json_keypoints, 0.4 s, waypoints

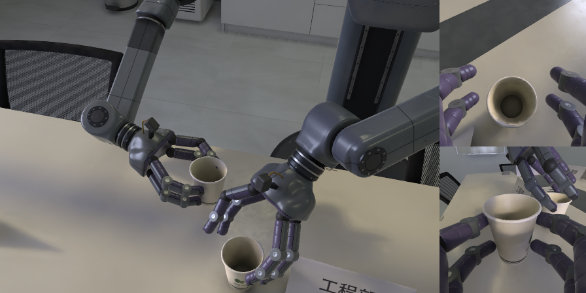R 644 -361 91, 25 94 -21, 97 -26 0, 59, tips 22 -39 176, 22 38 176, -22 35 175, -22 -35 175. L 797 -256 110, 54 -46 -70, -65 -76 0, 101, tips 22 61 176, 22 -60 176, -22 -60 176, -22 61 176. Camera 1202 -185 773, -69 -18 -70, -25 97 0
{"right": {"points": [613.9, -474.3, 115.7, 606.6, -350.7, 90.8, 682.4, -371.1, 90.9], "thumb": [22.1, -39.3, 175.7], "index": [22.1, 38.4, 175.7], "middle": [-22.1, 35.4, 174.9], "ring": [-22.1, -35.4, 174.9]}, "left": {"points": [731.7, -201.3, 193.8, 757.9, -302.7, 109.4, 836.3, -210.0, 109.7], "thumb": [22.1, 60.6, 176.1], "index": [22.1, -59.9, 176.4], "middle": [-22.1, -60.4, 176.1], "ring": [-22.1, 60.5, 176.3]}}

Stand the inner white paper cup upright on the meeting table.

{"right": {"points": [612.3, -473.0, 79.8, 613.2, -351.3, 55.3, 674.6, -368.5, 55.2], "thumb": [22.1, -36.7, 175.2], "index": [22.1, 34.7, 175.2], "middle": [-22.1, 35.0, 174.8], "ring": [-22.1, -35.0, 174.8]}, "left": {"points": [713.5, -184.0, 248.0, 738.3, -285.9, 163.5, 818.0, -193.1, 163.4], "thumb": [22.1, 61.2, 176.0], "index": [22.1, -60.5, 176.3], "middle": [-22.1, -61.1, 176.0], "ring": [-22.1, 61.1, 176.2]}}
